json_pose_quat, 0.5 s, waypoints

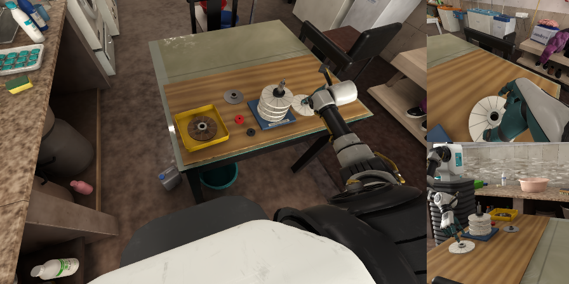R 500 -635 76, 47 17 -86, 34 -94 0, 53, tips 15 1 124, 15 93 126, 6 44 74, -10 40 66, -21 39 60. Base. Camera 69 -28 670, 48 -16 -86, -31 -95 0
{"arm": {"position": [0.500, -0.635, 0.076], "rotation": [0.047, -0.951, -0.165, -0.256], "gripper": 0.053, "thumb": [0.015, 0.001, 0.124], "index": [0.015, 0.093, 0.126], "middle": [0.006, 0.044, 0.074], "ring": [-0.010, 0.040, 0.066], "little": [-0.021, 0.039, 0.060]}, "base": [0.000, 0.000, 0.000]}

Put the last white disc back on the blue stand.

{"arm": {"position": [0.501, -0.637, 0.056], "rotation": [0.042, -0.952, -0.165, -0.256], "middle": [0.007, 0.044, 0.074], "ring": [-0.010, 0.041, 0.066]}}
